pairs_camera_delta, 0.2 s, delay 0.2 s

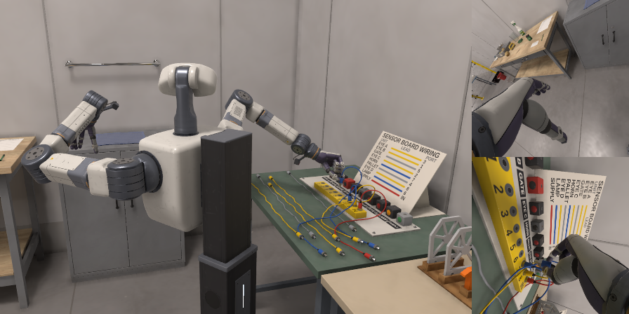R 447 91 1735, 41 79 -45, 85 -15 50, 2, tips 17 35 124, 16 59 125, 6 45 63, -10 43 56, -22 42 51. L -592 -35 1612, 0 96 29, 80 17 -57, 96, tips 15 12 123, 21 -106 124, 4 -106 125, -13 -107 122, -28 -104 102. Base. Camera 710, 0 -96 -29

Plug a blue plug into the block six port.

R: position x=+20 y=+33 z=+7 rotation rx=-4.1 ry=-0.1 rz=-2.5 grip=-2 thumb thumb_x=+1 thumb_y=+10 thumb_z=-3 index index_x=+1 index_y=-10 index_z=-3 middle middle_x=+0 middle_y=+0 middle_z=+0 ring ring_x=+0 ring_y=+0 ring_z=+0 little little_x=+0 little_y=+0 little_z=+0 | L: position x=+0 y=+0 z=+0 | base forward=+0 left=+0 turn_left=+0.0
